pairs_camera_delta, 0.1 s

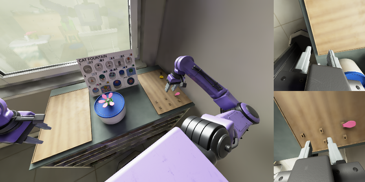R 235 -11 648, -9 65 75, 97 -12 22, 42. L -401 185 386, 0 64 77, 2 -77 64, 44. Base. Head -32 50. Camera 612, 0 -64 -77

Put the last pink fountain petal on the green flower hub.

R: position x=+71 y=-4 z=+35 rotation rx=-3.3 ry=+23.8 rz=+26.1 grip=+1 | L: position x=+0 y=+0 z=+0 rotation rx=+0.0 ry=+0.0 rz=+0.0 | base forward=+0 left=+0 turn_left=+0.0 | head pan=+0.1 tilt=+0.0
